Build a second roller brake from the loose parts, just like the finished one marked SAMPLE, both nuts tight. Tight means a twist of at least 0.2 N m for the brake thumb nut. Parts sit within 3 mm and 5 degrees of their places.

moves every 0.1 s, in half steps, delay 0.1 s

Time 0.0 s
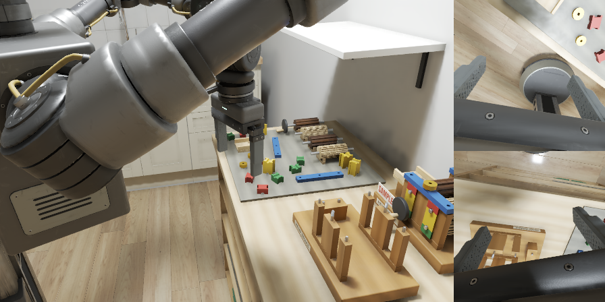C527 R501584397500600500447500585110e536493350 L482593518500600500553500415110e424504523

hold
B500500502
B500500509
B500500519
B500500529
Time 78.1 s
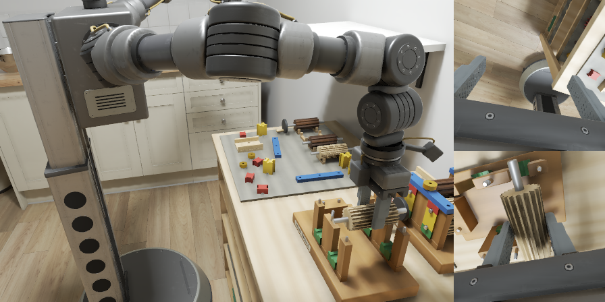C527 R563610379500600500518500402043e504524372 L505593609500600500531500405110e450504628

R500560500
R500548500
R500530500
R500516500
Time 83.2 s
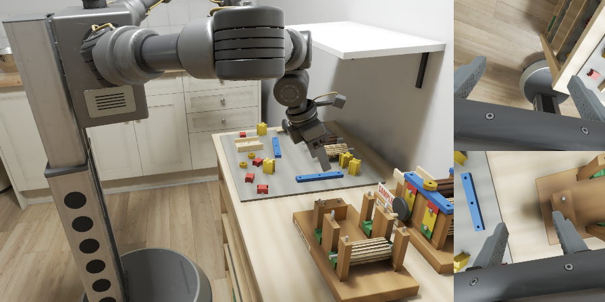C527 R552608439542591506516500401060e512524381 L505593609500600500531500405110e450504628

R487526630504502475500e580508640
R492526628504500475500e571506658
R493526626504500473500
R492524628504500473500e545504701
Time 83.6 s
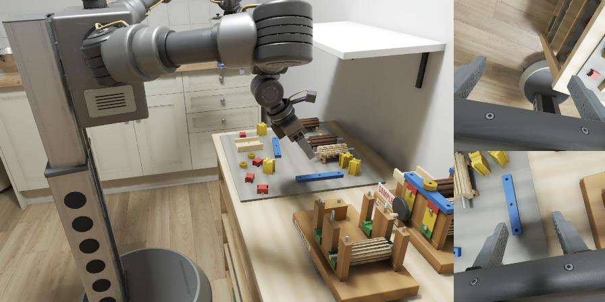C527 R550613461555583507514499401060e524526403 L505593609500600500531500405110e450504628

R494520629505502476500e522492715
R496516630504502479500e497486720
R498512629503502486500e482494679
R501506628501500494500
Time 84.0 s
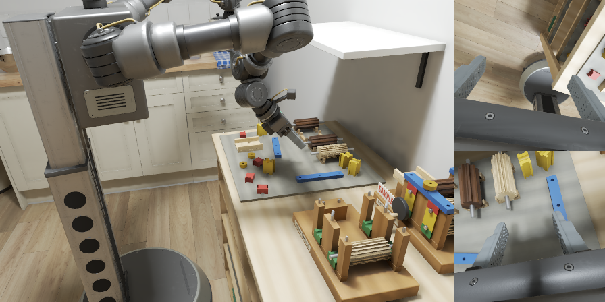C527 R549618490569572509514500401060e528525453 L505593609500600500531500405110e450504628

R505502628
R510500628
R513498630
R516498629e466516586
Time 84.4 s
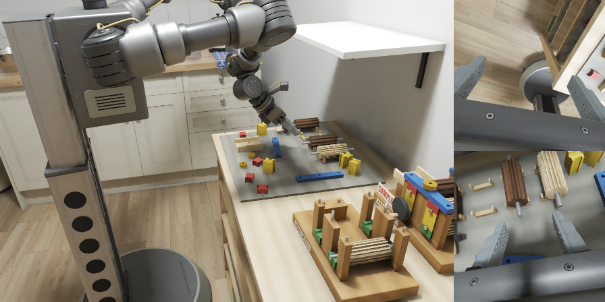C527 R550618515570571509513500401060e522528472 L505593609500600500531500405110e450504628

R522500630e464524581
R529498626e461528579
R535498623e459538578
R534500615e458548571
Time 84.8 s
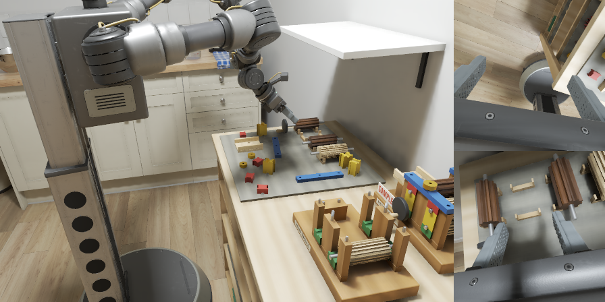C527 R554619537570571509513500401060e517532484 L505593609500600500531500405110e450504628

R529518590e462562553
R521540557e472570533
R512550526e484564514
R505546507e492550503
